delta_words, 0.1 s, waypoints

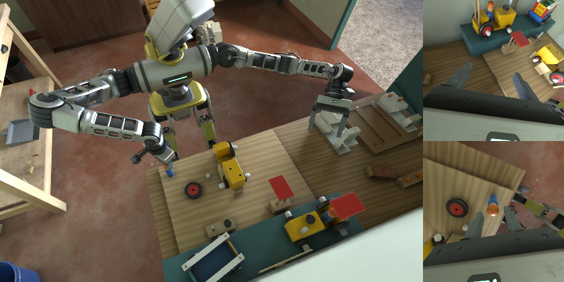R -217 793 407, 0 100 0, -78 0 62, 45. L 381 700 476, -24 62 -75, -95 0 30, 90. Base. Camera 918, -4 84 54, 100 5 0

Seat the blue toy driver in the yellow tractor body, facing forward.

R down 18 tipaway 0 L right 1 down 1 away 1 B500500500
